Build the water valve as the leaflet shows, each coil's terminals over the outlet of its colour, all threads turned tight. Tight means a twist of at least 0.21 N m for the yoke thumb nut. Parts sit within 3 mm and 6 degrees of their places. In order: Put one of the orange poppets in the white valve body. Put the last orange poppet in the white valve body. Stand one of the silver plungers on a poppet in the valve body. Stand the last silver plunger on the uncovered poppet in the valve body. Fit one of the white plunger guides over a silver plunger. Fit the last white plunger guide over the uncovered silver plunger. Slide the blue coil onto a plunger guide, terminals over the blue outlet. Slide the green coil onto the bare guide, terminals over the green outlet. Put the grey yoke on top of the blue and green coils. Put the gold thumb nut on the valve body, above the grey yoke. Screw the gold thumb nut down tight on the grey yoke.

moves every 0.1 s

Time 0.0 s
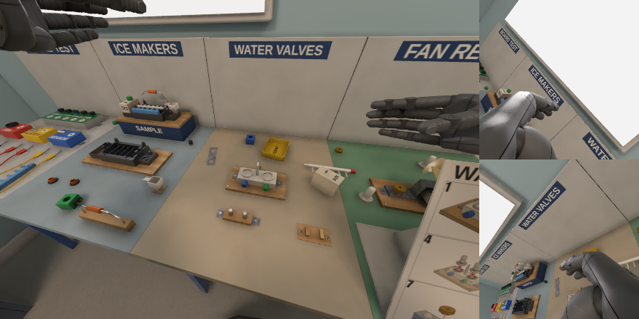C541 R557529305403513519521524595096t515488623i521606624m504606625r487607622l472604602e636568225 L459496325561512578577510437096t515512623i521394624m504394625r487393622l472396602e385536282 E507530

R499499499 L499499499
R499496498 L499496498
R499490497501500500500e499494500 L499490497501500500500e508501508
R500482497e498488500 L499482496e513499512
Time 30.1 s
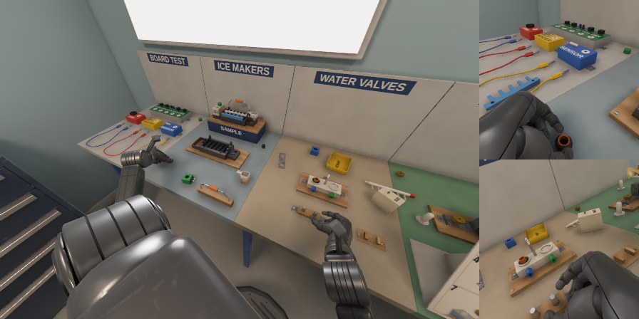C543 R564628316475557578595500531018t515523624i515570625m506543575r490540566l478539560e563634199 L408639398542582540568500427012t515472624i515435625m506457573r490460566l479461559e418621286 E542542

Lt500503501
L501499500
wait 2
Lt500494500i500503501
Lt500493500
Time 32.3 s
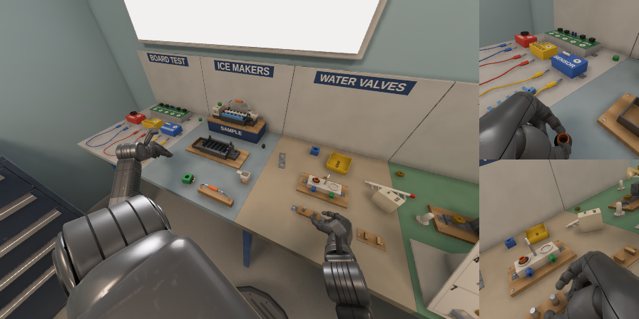C543 R564628316475557578595500531018t515523624i515570625m506543575r490540566l478539560e563634199 L412626397544582537563501423003t515466624i516439626m506456566r490460558l479460553e414618288 E542542

L527442494499513500500m500500497r500499498l500499498e481479515
L532442493500514500500e484479518
L539450491500515500500
L549461489500516500500m500499499r499498499l500499499
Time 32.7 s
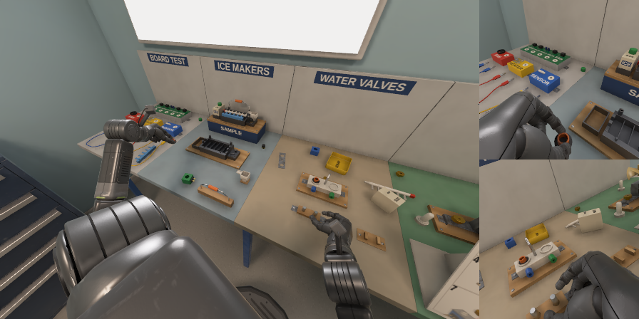C543 R564628316475557578595500531018t515523624i515570625m506543575r490540566l478539560e563634199 L425604394551582527547501412003t515466624i517439626m506456563r491459557l478459551e408610294 E542542

L557474487499516500500
L561486485499515500500
L563495484500514500500
L565498484500514499500
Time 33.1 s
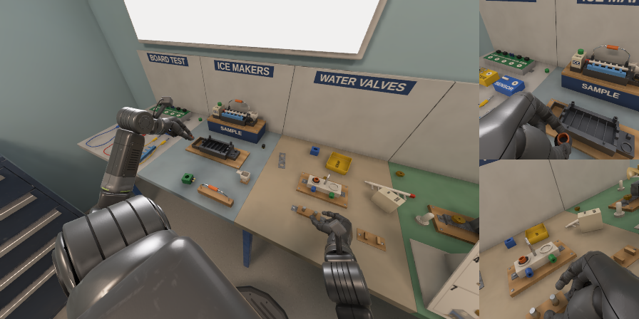C543 R564628316475557578595500530018t515523624i515570625m506543575r490540566l478539560e563634199 L450597387555582515527500404004t515466624i517439626m506455563r490458556l478458551e408608300 E542542

L564499485500513499500
L564499485500513500500t503486496r500499500e504494515
L564499485500514500500e504491518
L563499485500514499500e507490522
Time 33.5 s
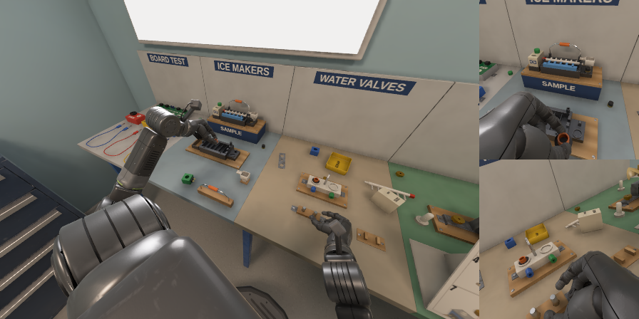C543 R564628316475557578595500530018t515523624i515570625m506543575r490540566l478539560e563634199 L473597381556582506510500401004t515466624i517439626m506455563r490457556l478458550e410606306 E542542

L564499485500513499500
L565499484500513499500
L564499484500514500500
L564499485500515500500
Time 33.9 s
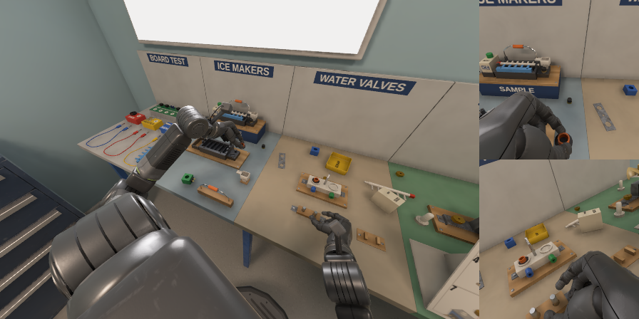C543 R564628316475557578595500530018t515523624i515570625m506543575r490540566l478539560e562634199 L502597373557582493488500401004t516466624i517439626m506455563r490457556l478458550e415601318 E542542

L565499486500515499500
L565498486500515499500e543503528
L566499485500515499500e552509524
L566499484500516499500e556509519
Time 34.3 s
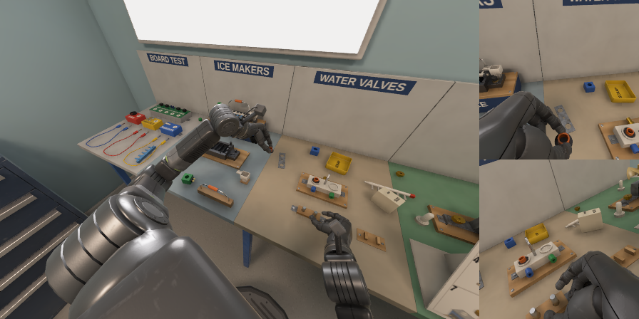C543 R564628316475558578595500530018t515523624i515570625m506543575r490540566l478539560e562634199 L529597367554582480467499406004t516466624i517439626m506455563r490457556l478458550e432600330 E542542

L565498484500516499500
L566498484500515499500
L566499484500515500500
L566500484501516500500
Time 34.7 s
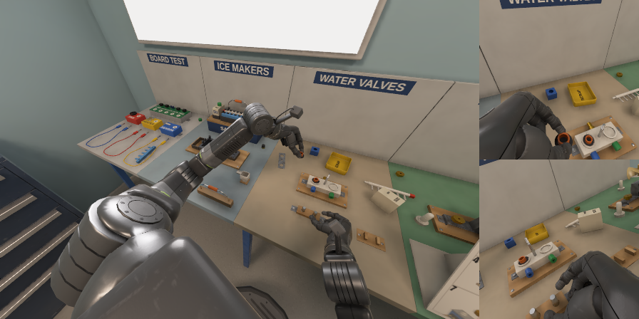C543 R563628316475558578595500530018t515523624i515570625m506543575r490540566l478539560e562634199 L555597360548582468446499416004t516466624i517439626m506455563r490457556l478458550e456602336 E542542

L564505485501516499500
L562515485500517499500
L555527487500517499500
L544539489501515499500
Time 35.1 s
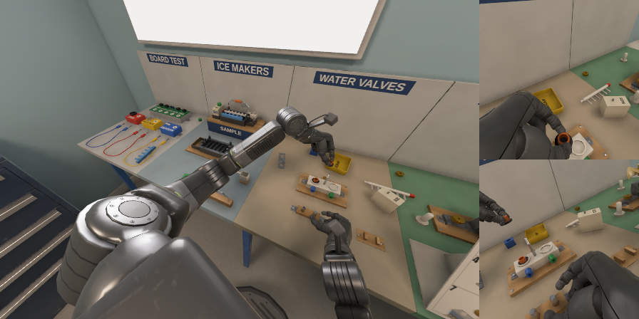C543 R563628316475558578595500530018t515523624i515570625m506543575r490540566l478539560e562634199 L577601354540582459429499429004t516466624i517439626m506455563r490457556l478458550e477601335 E542542

L531544492501513499500
L521542495500512499500
L514535497500509499500
L509528497
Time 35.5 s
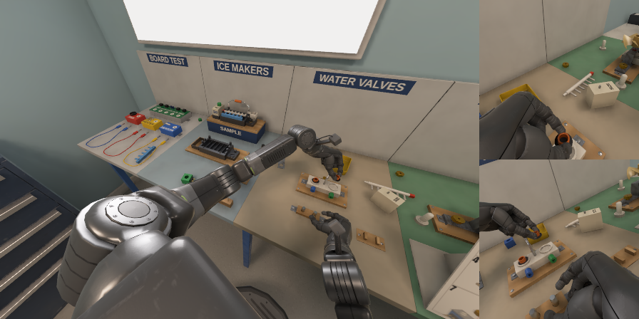C543 R563628316475558578595500530018t515523624i515570625m506543575r490540566l478539560e562634199 L589619351532582452417499444004t516466624i517439626m506455563r490457556l478458550e484603331 E542542

L505519497t503486495
L501508499
hold
hold
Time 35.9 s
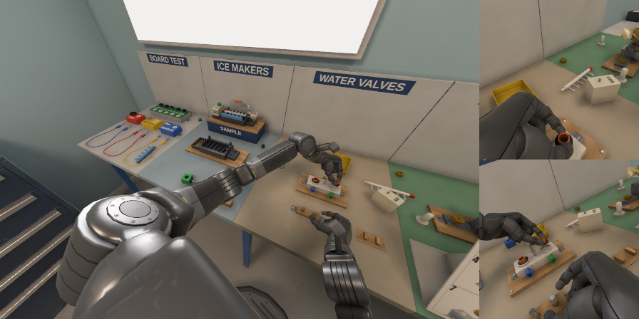C543 R563628316475557578595500531018t515523624i515570625m506543575r490540566l478539560e562634199 L590625351531582452416500445004t517466624i517439626m506455563r490457556l478458550e485605330 E542542

hold
L500499499
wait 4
L499499498
hold
hold
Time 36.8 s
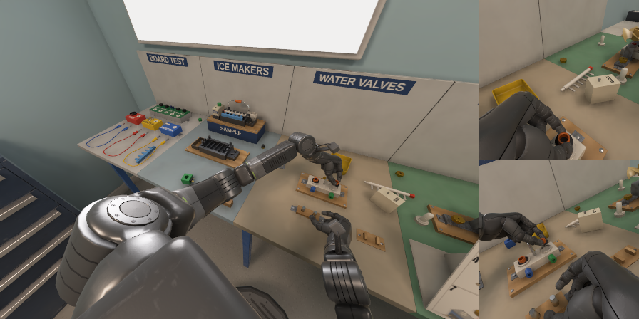C543 R563628316475557578595500531018t515523624i515570625m506543575r490540566l478539560e562634199 L590625350531582452416500445004t517466624i517439626m506455563r490457556l478458550e485605330 E542542

hold
R504505504t500502500i500499500l500500499e511498502 L498500499501500499500
R508510509t501511498i501491498m500500498r500500498e519495505 L496501498501500497500
R507514511500499500500t500503500i500498500m500501500r500500499e514496505 L497503498
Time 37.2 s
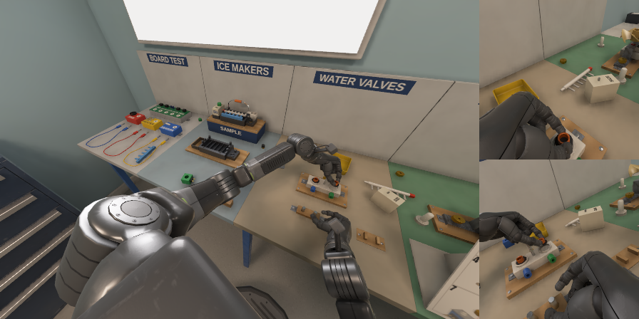C543 R565630318475558578595500530015t515526624i515568625m506543574r490540566l478539560e566633200 L589626350533581452416502445004t517466624i517439626m506455563r490457556l478458550e484606329 E542542

R503514510t501508499i501493499m500500499e504498504 L499503499
R500512508t501515496i502486496m500500497r500501498l501501498e498500503 L500504499
R499508505t500498500i500501500m500500501r500500501l501500500e497501503 L499505499
R498505503t499493501e498501502 L499505499
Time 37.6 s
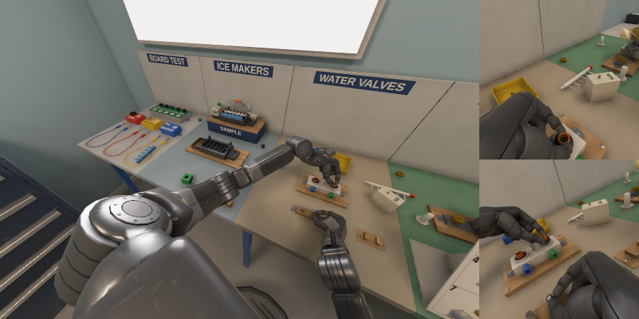C543 R565636322474557578595500532000t516538622i517557623m506543572r490541564l479539558e566633202 L589628350534581452416503445004t517466624i517439626m506455563r490457556l478458550e483607329 E542542

R499502500i498510503m500500502 L500503499
L500502499
hold
L500500499t501486496
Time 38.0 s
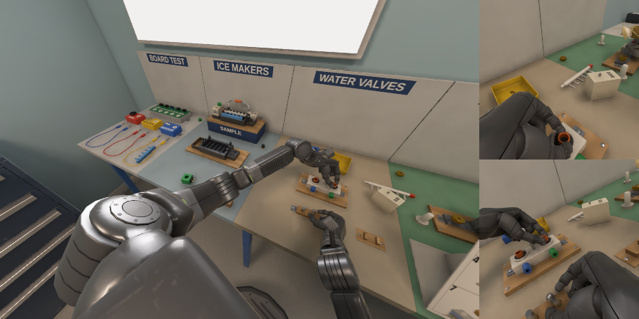C543 R565637322474557578595500531013t515527624i515567626m506543574r490540566l479539559e566633202 L589629350534581452416503445004t517466624i517439626m506455563r490457556l478458550e483607328 E542542

hold
hold
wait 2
R499498499
hold
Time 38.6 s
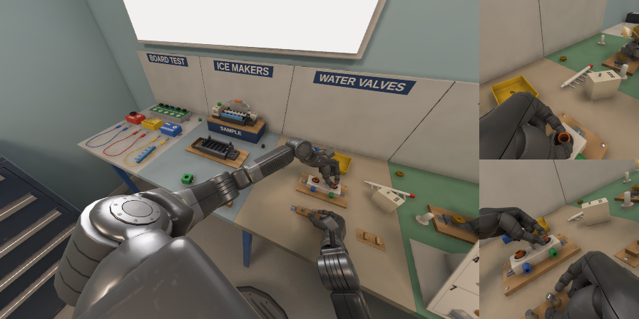C543 R565637322474558578595500531013t515527624i515567626m506543574r490540566l479539559e566633202 L589629350534581452416502445004t517466624i517439626m506455563r490457556l478458550e483607328 E542542

hold
hold
Rt500505500i500494500 Lt500493498i501508497
Lt499500500i500501500
Ri501494500 Lt500501500i500499500
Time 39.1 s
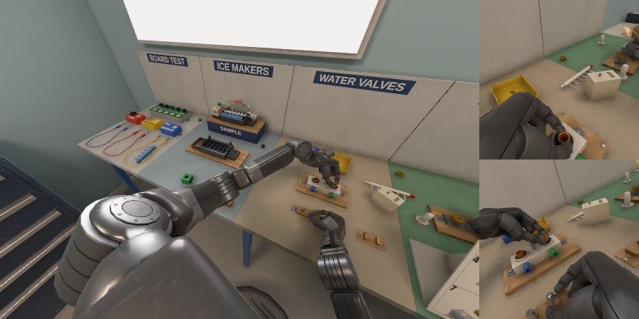C543 R565636322474558578595500531008t515530624i515563626m507543574r490540566l479539559e566633202 L589629350534581452416502445005t517466624i517438626m506455563r490457556l478458550e483607328 E542542

Rt500504500i501493499 Lt500502500i500499500
Rt500503500i501494500 Lt500503500i500499500
Rt500503500i500495500 Lt500504500i500498500
Rt500504500i500501500 Lt498510500i499492499m500501504r500502503l500502503
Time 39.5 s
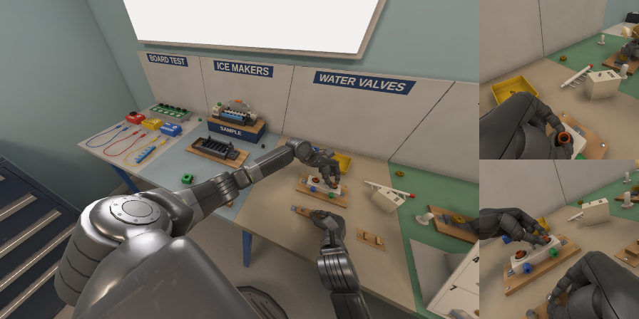C543 R565636322474557578595500531002t515534624i516557626m506543574r490540566l479539559e566633202 L589629350534581452416502445008t518468624i516436626m506455563r490457556l478458550e483607328 E542542

Rt500504500 Lt498512500i499491499m500502507r500503504l500501503
Rt500504500 Lt498507500i498490499m500501509r500502507l501502506
Rt500501500i501495499 L500499500t499502500l501501503
Rt500506498i501489497m500500498r500500498l500500499 Lt499499500i499501500m500499504r500500504l501502503
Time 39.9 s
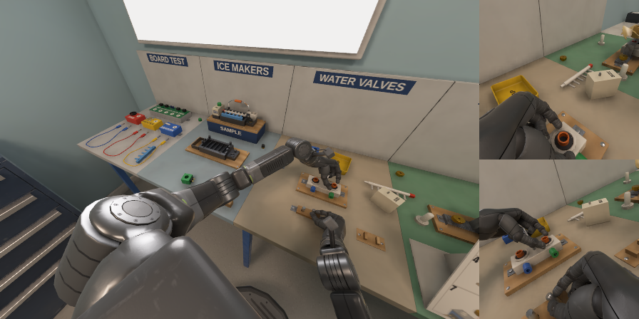C543 R565636322474557578595500531000t515537624i516559626m506543574r490540566l479539559e566633202 L589630350534581452416502445021t516478624i515427625m506457571r490460561l478460555e483607328 E542542

Rt501511495i502485495m500500497r500500497l500500497 Lm500500503r500500502l501501503
Rt501511496i502488496m500500497 Lr500500502
Rt501505498i501494498m500500497r500500497 Lr500500502l500500502
R498499500t501500500m500500497r500500497l500501498 L499497500
